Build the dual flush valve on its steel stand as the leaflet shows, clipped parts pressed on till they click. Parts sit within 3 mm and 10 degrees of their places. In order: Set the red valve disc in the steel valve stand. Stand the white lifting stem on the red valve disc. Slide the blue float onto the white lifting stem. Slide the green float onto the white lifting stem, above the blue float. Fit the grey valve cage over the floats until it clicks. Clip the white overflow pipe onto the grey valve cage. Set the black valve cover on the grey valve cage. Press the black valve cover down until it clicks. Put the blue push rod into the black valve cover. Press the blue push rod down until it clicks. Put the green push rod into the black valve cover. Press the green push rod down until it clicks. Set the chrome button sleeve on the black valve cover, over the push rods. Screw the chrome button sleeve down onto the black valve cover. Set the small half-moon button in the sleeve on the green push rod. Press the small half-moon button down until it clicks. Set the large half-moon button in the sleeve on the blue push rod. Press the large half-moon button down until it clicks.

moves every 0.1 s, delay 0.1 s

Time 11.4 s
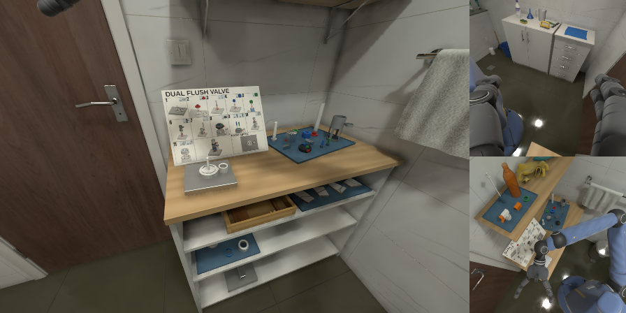C531 R436477319429550450441496580152t500408677i515590678m485590678e604468311 E516531

hold
hold
hold
hold
R498498499
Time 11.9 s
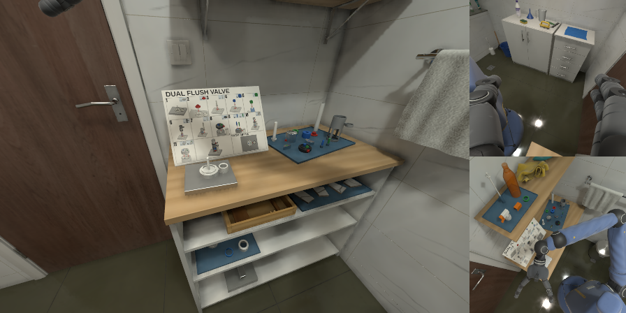C531 R437477319429550450441496580152t500408677i515590678m485590678e604468311 E516531

R499493499e501496501
R499486499e501488501
R498479499e501482501
R498474499e500480501
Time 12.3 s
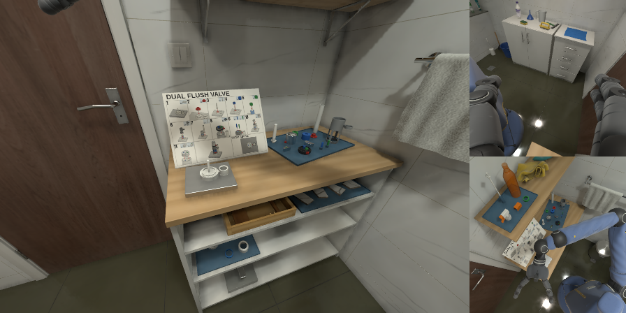C531 R437476319429550450441496580152t500408677i515590678m485590678e604468311 E516531

R498474499e500480501
R499478499e501480501
R499478499e501480501
R498478499e501480501
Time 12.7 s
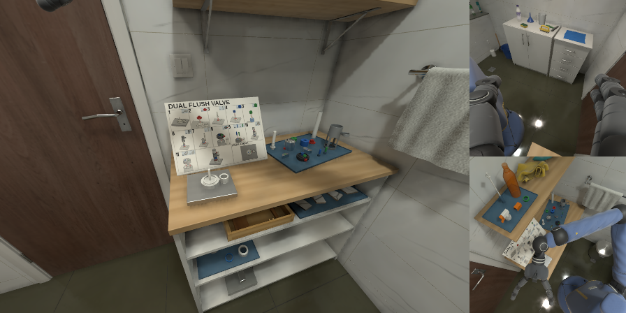C531 R437475319429550450441496580152t500408677i515590678m485590678e604468311 E516531

R498478499e501480501
R498479499e501480501
R499482500e502481501
R498489499e502486502
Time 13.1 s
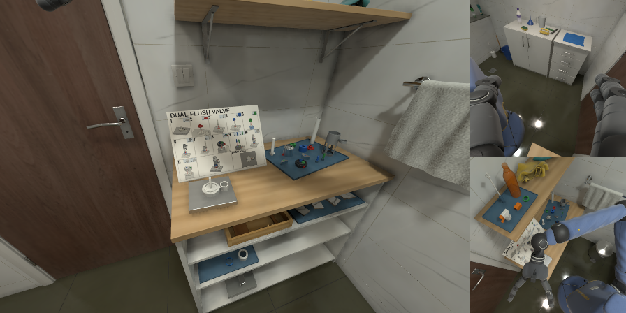C531 R437476319429550450441496580152t500408677i515590678m485590678e604468311 E516531

R498496499
hold
hold
hold
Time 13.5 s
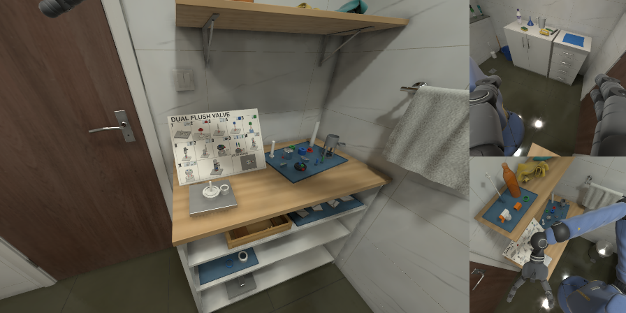C531 R437477319429550450441496581152t500408677i515590678m485590678e604468311 E516531

hold
R502501498498503497500t500507500i500493500m500493500
R507503498496506494500t500512500i500488500m500488500
R512505497493509492500t500511500i500489500m500489500
R515507496491512489500t500509499i500490499m500490499
